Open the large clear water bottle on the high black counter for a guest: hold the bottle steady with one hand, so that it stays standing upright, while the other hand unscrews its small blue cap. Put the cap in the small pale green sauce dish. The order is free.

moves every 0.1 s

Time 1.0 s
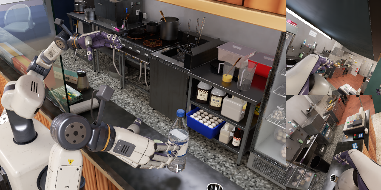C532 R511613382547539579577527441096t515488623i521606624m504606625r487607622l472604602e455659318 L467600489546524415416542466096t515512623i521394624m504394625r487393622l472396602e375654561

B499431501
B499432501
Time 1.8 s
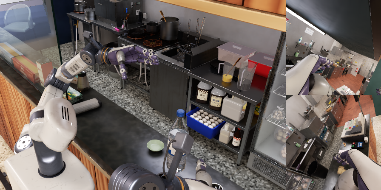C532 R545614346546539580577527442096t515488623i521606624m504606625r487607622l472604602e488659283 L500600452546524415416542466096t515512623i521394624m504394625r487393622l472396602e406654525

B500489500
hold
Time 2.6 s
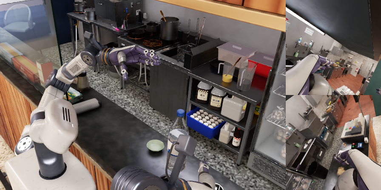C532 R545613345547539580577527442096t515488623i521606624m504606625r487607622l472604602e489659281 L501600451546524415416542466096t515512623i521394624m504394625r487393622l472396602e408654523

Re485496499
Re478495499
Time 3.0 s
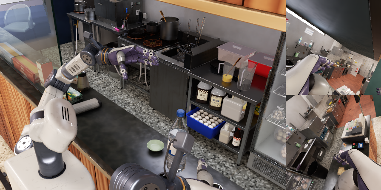C532 R545613347546539580578526442096t515488623i521606624m504606625r487607622l472604602e483657281 L500600452546525415416542466092t515507624i521400626m504399625r488399622l472399604e408654523

R512501521497494498500e509491504 L508505502508503498500t500487501i500513501m500512500r500512500l501509504
R517502532496491497500 L512509506512504498500t500488500i500511500m500512500r500512500l501510504
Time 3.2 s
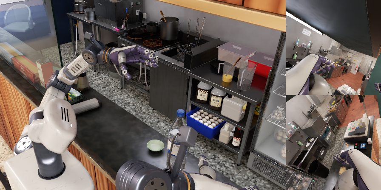C532 R547613352543540581581523446096t515488623i521606624m504606625r487607622l472604602e484655281 L501602452545530416416546471077t515499624i521408626m504406625r488406622l472405607e410655524

R520504541495488497500 L514511509515505497500i500506500m500507500r500507500
R520506548495486496500 L514512510517506496500t500492500i500503500m500502500r500506500l500505502
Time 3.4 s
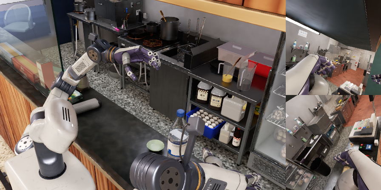C532 R551614361536543583586520452096t515488623i521606624m504606625r487607622l472604602e489653283 L504604454542538418416550480066t515493624i521413626m504412625r488412622l473410609e414657524

R519509551495485496500 L513512509518506496500t500498500i500501500m500502500r500502500l500503500
R517512551495485496500 L513513508518506496500t500493500i500503500m500503500r500504500l500503500
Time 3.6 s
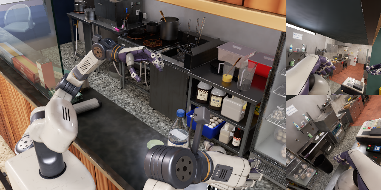C532 R555616372529545585591515461096t515488623i521606624m504606625r487607622l472604602e495651285 L507607457540547422417555491063t515491624i521413626m504412625r488413622l473413609e419659523

R516514550496485496500 L513513507519507496500t501481498i500511499m500507499
R515516550497484496500 L514513507519507496500t500498500i500501500m500501500
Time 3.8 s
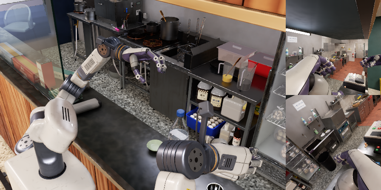C532 R557619379523547585594512468096t515488623i521606624m504606625r487607622l472604602e501648288 L509610458538554425418557499054t515485624i521417625m504415625r488415622l473414609e423660522

R513520551498484497500 L514513508519506496500t500505500i500499500m500502500
R511523550499484497500 L514514508519506496500i500497500
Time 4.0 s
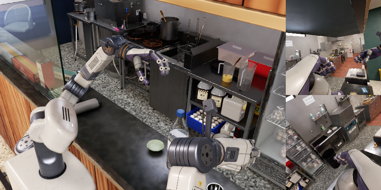C532 R560624393512548587598509482096t515488623i521606624m504606625r487607622l472604602e507647290 L513614460536565433420559514056t515487624i521416626m504416625r488416622l473414609e427660521

R509525549499484497500 L513514508519506496500
R506527548500483498500 L513513507518506496500
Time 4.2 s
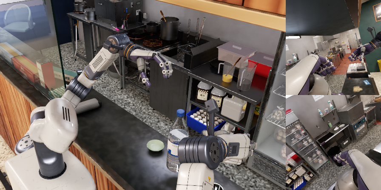C532 R561629403502549587599507493096t515488623i521606624m504606625r487607622l472604602e513647293 L515617462535572441423558525057t515489624i521417625m504417625r488416622l473414609e431659520

R504530547501483499500 L513513506519507496500
R503532545503484499500 L513514506519507496500e512493492
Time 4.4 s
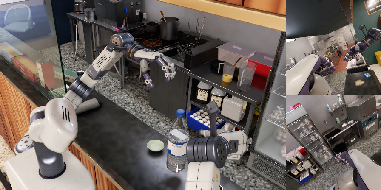C532 R561635413492549587600507505096t515488623i521606624m504606625r487607622l472604602e518647296 L518620464535579449426556537058t515490624i521417625m504417625r488416622l473414609e434659518

R501534544504484499500 L513515506519506495500e509493493
R498536542505485500500 L512515506518506495500
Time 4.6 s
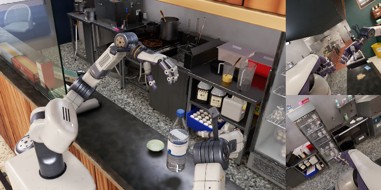C532 R561642421482546587598506517096t515488623i521606624m504606625r487607622l472604602e524648299 L521623465535584458430553547058t515490624i521417625m504417625r488416622l473414609e436657516

R495539541506485501500 L512515506519506496500
R494541538508485501500 L512515506519506496500
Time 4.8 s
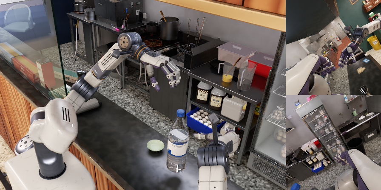C532 R560650430473542586596506527096t515488623i521606624m504606625r487607622l472604602e528649303 L523626467536588468434548557058t515490624i521417625m504417625r488416622l473414609e438656515

R493544535510486502500 L513515505519506496500
R491546532512488503500 L513516504519506496500
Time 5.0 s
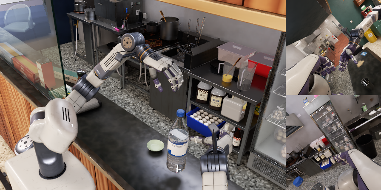C532 R558657435466537586594505535096t515488623i521606624m504606625r487607622l472604602e533652306 L525629468537590476437544564058t515490624i521417625m504417625r488416622l473414609e440655513

R489544528512490504500e508480520 L511515504517506497500
R490535518510493503500e490445528 L507511503512505497500
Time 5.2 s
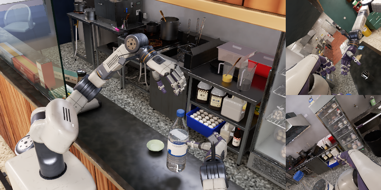C532 R556668442457527586590504544096t515488623i521606624m504606625r487607622l472604602e535650309 L529633469539591487441535573058t515490624i521417625m504417625r488416622l473414609e442654512

R492525509508496502500e486442532 L504508503509503498500
R495519505507499502500e496469524 L501507503508502498500
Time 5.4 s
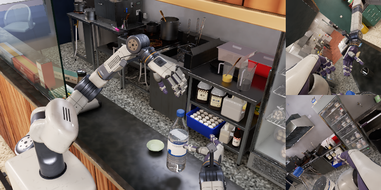C532 R555671444455523586589503546096t515488623i521606624m504606625r487607622l472604602e532637316 L529634470540591491443532576058t515490624i521417625m504417625r488416622l473414609e443654511

R495520505507499503500e509495517 L503506501508502498500
R497524504508499503500 L507508500508503498500
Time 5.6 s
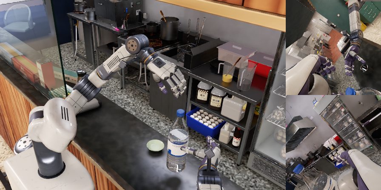C532 R552676445454517587588502547096t515488623i521606624m504606625r487607622l472604602e534636320 L529636471541591497445528579058t515490624i521417625m504417625r488416622l473414609e443654511

R497531502510500504500 L510511499511504498500
R496533501511502504500 L509513501512504498500
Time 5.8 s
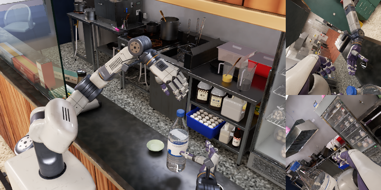C532 R552681445453511588588501547096t515488623i521606624m504606625r487607622l472604602e538638323 L531637471542591501447524582058t515490624i521417625m504417625r488416622l473414609e444654510

R496528499510504504500 L505511502510504498500
R497519498507503503500 L502507501507503498500
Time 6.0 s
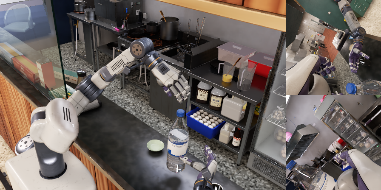C532 R552688445456501590590500544096t515488623i521606624m504606625r487607622l472604602e542642325 L533640472544590507451517585058t515490624i521417625m504417625r488416622l473414609e445654510

R498509498503502501500 L500503500
hold
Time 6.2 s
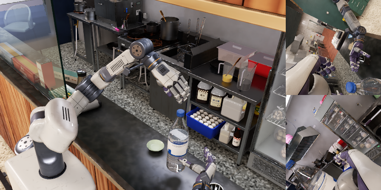C532 R551689445457500590590500543096t515488623i521606624m504606625r487607622l472604602e544645325 L533641472545589509451516586058t515490624i521417625m504417625r488416622l473414609e445654510

hold
hold
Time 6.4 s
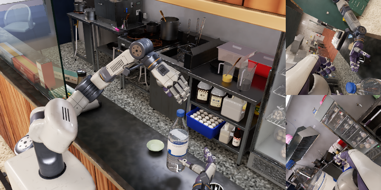C532 R551689445457500590590500543096t515488623i521606624m504606625r487607622l472604602e544645326 L533641471545589509451516586058t515490624i521417625m504417625r488416622l473414609e445654510

R499504506 L503503502500500503500t500494500i500505500m500505500r500505500l500505500
R498507512500499500500e507497519 L506505503499500506500
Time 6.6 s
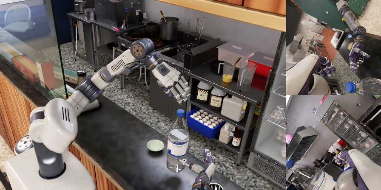C532 R551690446457500590590500543096t515488623i521606624m504606625r487607622l472604602e544645327 L533641472542590509451515586053t515487624i521419625m504419625r488419622l473417609e446654510

R497510518 L510508504498500509500i500505500m500505500r500505500l500504500
R495511523 L512511505497500512500t499500500i500501500m500501500r500504500l500504500
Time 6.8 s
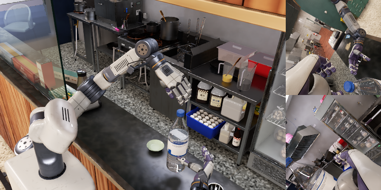C532 R550692450456500590590500544096t515488623i521606624m504606625r487607622l472604602e546644332 L535643473536593507450513586047t515484624i521422625m504422625r488421622l473419609e448653507

R491510527 L513513505497500514500t500492499i500504500m500502500
R488508530 L513514504497500515500t500497500i500503500m500503500r500502500
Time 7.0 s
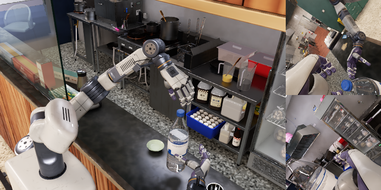C532 R549693454456500590590500544096t515488623i521606624m504606625r487607622l472604602e549643340 L537645473529596505449510585046t515484624i521423625m504422625r488423622l473421609e452652504

R486506531e510502537 L511516504498500516500t501490499i500506500
R485506531e510506533 L508518503498500516500t500501500i500501500m499500500
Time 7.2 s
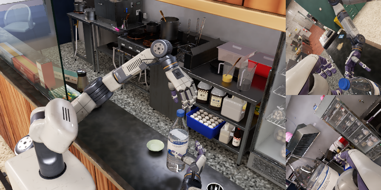C532 R545695463456500590590500544096t515488623i521606624m504606625r487607622l472604602e551643348 L539650474514599503448505585037t516478624i521427625m504425625r488424622l473422609e456651498

R487505527e509509527 L506517501498500514500i500499500m500501500
R489504523e507509521 L504515500498500511500m500500501e511495484
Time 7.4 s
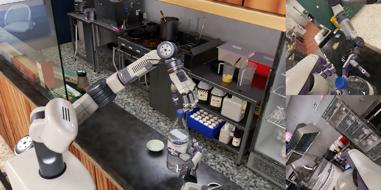C532 R543696468456500590590500544096t515488623i521606624m504606625r487607622l472604602e553645354 L540653474505600501448502585040t515480624i521425625m504425625r488424622l473422609e460650494

R490503518e504506518 L502514500498500507500m500501500e504498493
R492502514 L500513501499500504500e499502501
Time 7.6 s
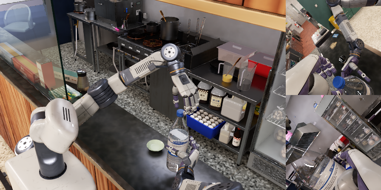C532 R541697471456500590590500544096t515488623i521606624m504606625r487607622l472604602e554647358 L540656474501600500448500585041t515481624i521425625m504425626r488424622l473422609e461649492

R493501511 L499512500
R495501509 L499509501
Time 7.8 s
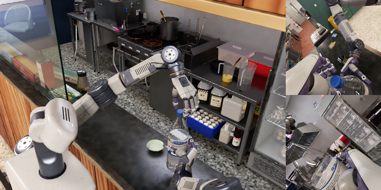C532 R540697474456500590590500544096t515488623i521606624m504606625r487607622l472604602e554647361 L540658474500600500448500585041t515481624i521425625m504425625r488424622l473422609e461650493

R498501505 L500505500m500499500
hold
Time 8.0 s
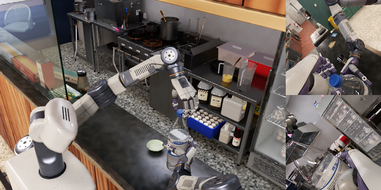C532 R539697475456500590590500544096t515488623i521606624m504606625r487607622l472604602e554647363 L540659475500600500448500585041t515481624i521425625m504425625r488424622l473422609e461651494

hold
R500500499 L500500499
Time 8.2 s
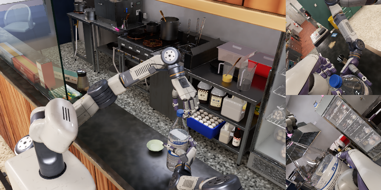C532 R539697475456500590590500544096t515488623i521606624m504606625r487607622l472604602e554647363 L540659474500600500448500585041t515481624i521425625m504424625r488424622l473422609e461651494

Rt500505501i500495501m500495500r500495500l500497502 Lt500496500i500505500m500505500r500505500l500504500
L499500501
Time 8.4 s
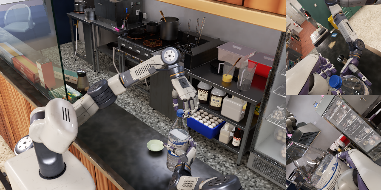C532 R539697474456500590590500544096t515491624i521602625m504604625r488604622l472603603e554647363 L540659474500600500448500585037t515479624i521427625m504427625r488426622l473424609e461651494

Ri500493501m500495500r500495500l500497502 L499499501i500505500m500505500r500505500l500504500
Rt500506500i500494500m500495500r500495500l500496502 Lt500497500i500505500m500505500r500505500l500504500
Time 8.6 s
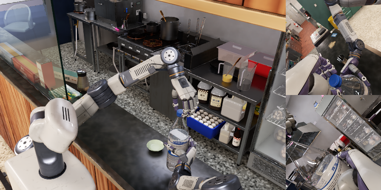C532 R539697475456500590590500544092t515493624i521598626m504601625r488601622l472601604e554647363 L540659475500600500448500585032t515477624i521430625m504430625r488429622l473426609e461651494

Rt500506500i500495500m500495500r500495500 Li500505500m500505500r500505500l500505500
Rt500506500i500496500m500495500r500495500l500497501 Lt500497500i500505500m500505500r500505500l500505500
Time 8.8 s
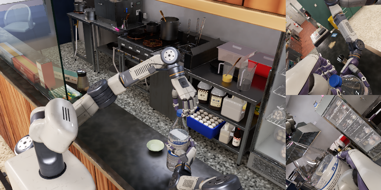C532 R539697475456500590590500544084t515498624i521596625m504597625r488597622l472598605e554647363 L540659474500600500448500585028t515476624i521432626m504433625r488433622l473430609e461651494

Rt500506500i500501500m500495500r500495500l500499501 Lt500497501i500499500m500505500r500505500l500505500
Rt500506500m500495500r500495500 Lt500502501m500505500r500505500l500505500
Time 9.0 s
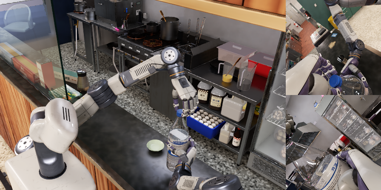C532 R540697475456500590590500544081t515501624i521597625m504596625r488596622l472598606e554647363 L540659474500600500448500585027t515476625i521432626m504435626r488436622l473433609e461651494

Rt500506500m499500500r499500500l501491504 Lt500494499i500505499m500501499r500505500l500506500
Rt500513501i500492501m500497500r500498500l500494503 Lt501483495i500512497m501504497
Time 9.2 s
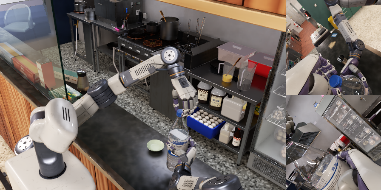C532 R539697475456500590590500544080t515502624i521597625m504596625r487596621l472594607e554647363 L540659474500600500448500585026t515475625i521433625m504435626r488439622l472436609e461651494

Rt501526499i500485501m500493500r500496500 Lt501485496i500510498m501504498
Rt502537496i499480501m501488500r501494501l500498501 Lt501484495i499511497m501506498
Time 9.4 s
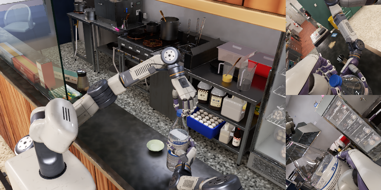C532 R540697475456500590590500544077t515503624i521594626m504595625r487595621l472594607e554647363 L540659474500600500448500585024t515474624i522433625m504435625r488440622l473438609e461651494

Rr500493501 Lt502481494i499513496
Rt501537495i499481500m500489499 Lt502480494i499514496m500507498
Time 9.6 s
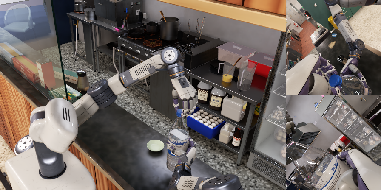C532 R539697475456500590590499544076t516503624i521594626m504594625r488595622l472594607e554647363 L540659474500600500448500585024t515473624i521433625m504435625r488440622l473438609e461651494

Rr500494500 L499500500500499500500t502479494i499515496m500508498r500501500l500501500
L499500500500494500500t502478493m500508497
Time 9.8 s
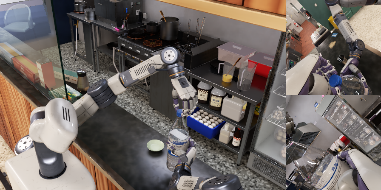C532 R539697475456500590590499544076t515504624i521594625m504594625r487595622l472594607e554647363 L540659474500600500447500585024t515473624i521434625m504435625r488440622l473438609e460651494

L499500500500488500500i499515496
L500500500500483500500
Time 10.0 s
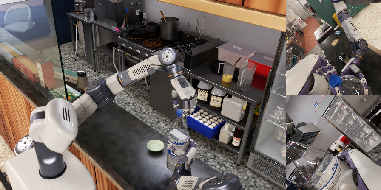C532 R539697475456500590590499544076t515504624i521594625m504594625r487595621l472595607e554647363 L540659474500600500439500579023t514473624i521434626m504435625r488441622l473439609e459652497

L500500501500479500500t503476492i499516495m501509497
L500499501501475500500t505473490i499517494m501510496
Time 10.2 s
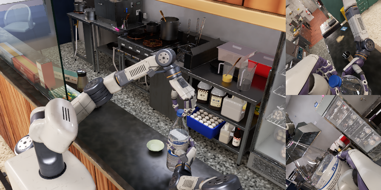C532 R539697475456500590590499544076t516504624i521595625m504595625r487595621l472595607e554647363 L540659474499600500427500568023t511473624i521435625m504434626r488441622l473439609e456652500

L500499501501471500500t508470489i499518494m500511496e479492514
R499500499500500501500 L500500501500462500500t510469488m500512495
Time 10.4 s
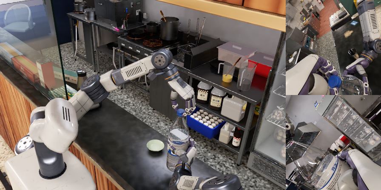C532 R540697475456500590590499544076t516504624i521595625m504595625r487595621l472595607e554647363 L540659474499600500414499552022t508472623i522436625m504434626r488441622l473439609e452651503

R499500499 L499499501500452500500t513469488m500513495
L499499501501447499500t515469488
